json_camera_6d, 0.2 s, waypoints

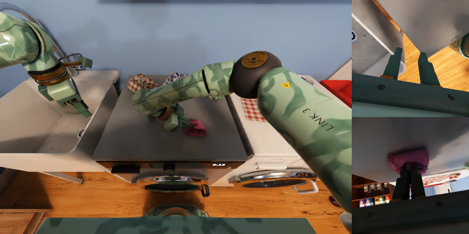R 57 31 498, 72 38 58, -9 -78 62, 5. L -308 -24 397, 1 62 78, 62 61 -49, 30. Base. Head 0 52. Camera 1297, 0 -62 -78
{"right": {"position": [0.057, 0.031, 0.498], "rotation": [-0.685, 0.497, 0.533, -0.087, -0.782, 0.617], "gripper": 0.005}, "left": {"position": [-0.308, -0.024, 0.397], "rotation": [0.787, -0.486, 0.380, 0.617, 0.612, -0.495], "gripper": 0.030}, "base": [0.000, 0.000, 0.000], "head": [0.001, 0.902]}

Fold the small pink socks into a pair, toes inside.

{"right": {"position": [0.056, 0.031, 0.498], "rotation": [-0.685, 0.497, 0.533, -0.086, -0.781, 0.618], "gripper": 0.020}, "left": {"position": [-0.307, -0.024, 0.396], "rotation": [0.787, -0.486, 0.380, 0.617, 0.612, -0.494], "gripper": 0.030}, "base": [0.000, 0.000, 0.000], "head": [0.004, 0.902]}
